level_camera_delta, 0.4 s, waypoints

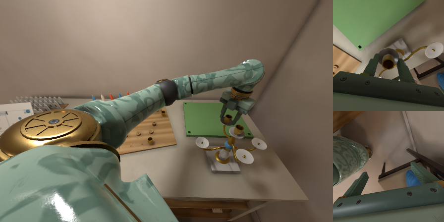R 440 617 -236, 0 100 0, 97 0 -25, 110. L 275 380 385, -1 100 -1, 63 0 -78, 47. Base. Head 50 41. Camera 1389, 0 66 75, 100 0 0

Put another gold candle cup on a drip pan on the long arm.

R500500500500501500500 L500499500501397500500 B500500499
